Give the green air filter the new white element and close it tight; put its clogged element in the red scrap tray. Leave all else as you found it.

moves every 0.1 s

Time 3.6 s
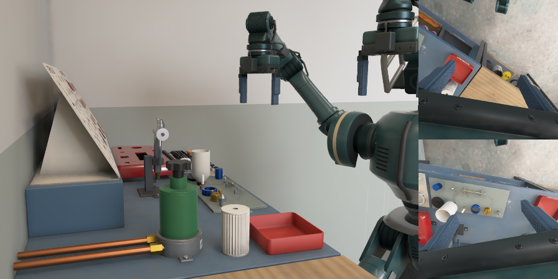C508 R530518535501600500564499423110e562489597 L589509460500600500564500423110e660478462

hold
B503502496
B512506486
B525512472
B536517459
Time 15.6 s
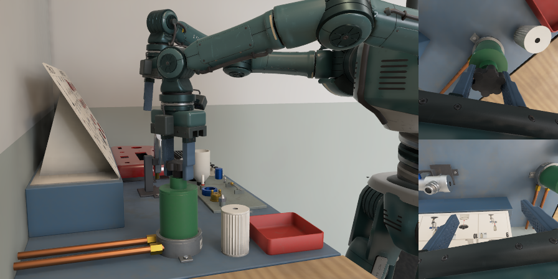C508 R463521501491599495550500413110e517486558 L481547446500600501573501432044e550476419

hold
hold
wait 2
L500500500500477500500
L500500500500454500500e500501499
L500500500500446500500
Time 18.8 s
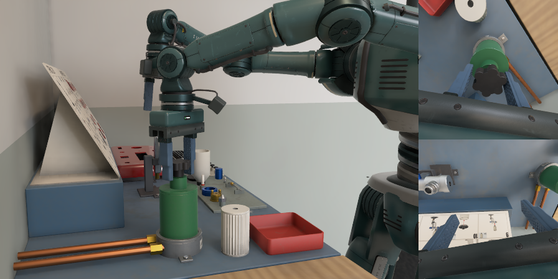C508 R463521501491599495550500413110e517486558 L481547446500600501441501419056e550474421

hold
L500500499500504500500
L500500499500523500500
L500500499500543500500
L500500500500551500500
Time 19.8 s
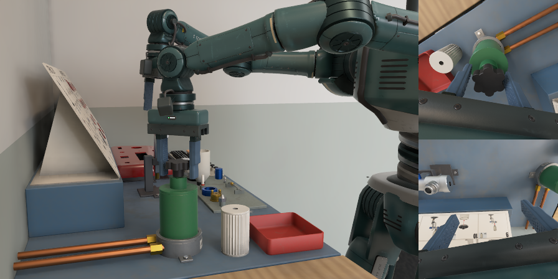C508 R463521501491599495550500413110e517486558 L481547446500600501413499549056e550478418

L500501500500553500500
L500501500500553500500
L500500500500552500500
L500500500500552500500
L500500500500553500500
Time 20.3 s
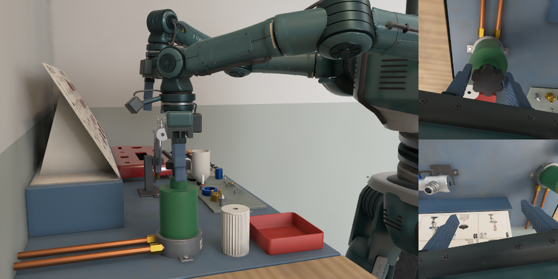C508 R463521501491599495550500413110e517486558 L481547446500600501494499600056e550480416

L500500500500553500500
L500500500500553500500
L500500500500552500500e500501500
L500500500500552500500
L500500500500553500500
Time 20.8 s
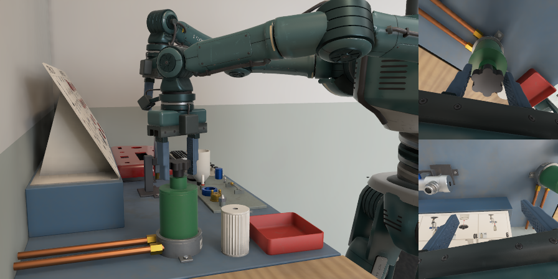C508 R463521501491599495550500413110e517487558 L481547446500600500581500558056e550482416

L500500500501553500500
L500500500501553500500
L500500500500553500500
L500500500500553500500
L500500500500553500500
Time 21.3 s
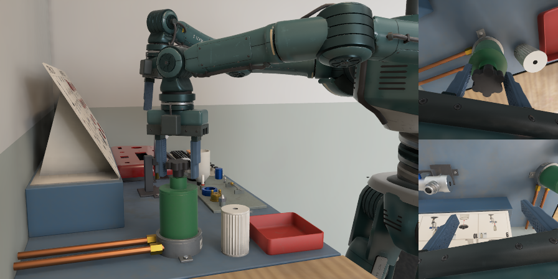C508 R463521501491599495550500413110e517486558 L481547446500600501593500462056e550484415

L500501500500552500500
L500501500500552500500
L500500500500549500500
L500499500500531500500
L500500500500511500500
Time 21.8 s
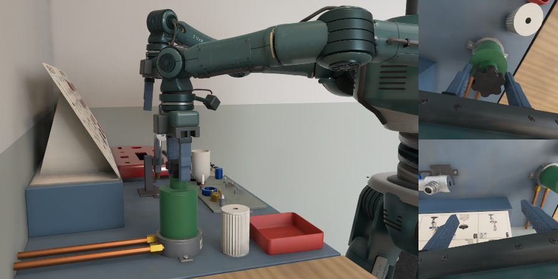C508 R463521501491599495550500413110e517486558 L481547446500600501540500408056e550485415

hold
L500500500500500500481
hold
hold
hold
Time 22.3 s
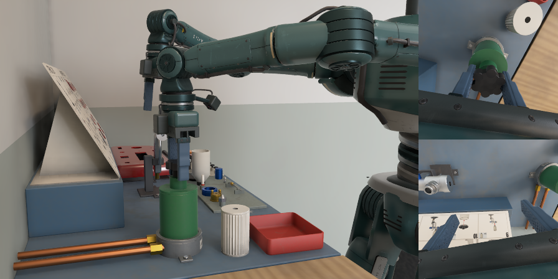C508 R463521501491599495550500413110e517486558 L481547446500600500539500408045e550485415

hold
hold
L500500500500476500490e501494501
L500500500500453500500
L500500500500446500500
L500500500500446500500
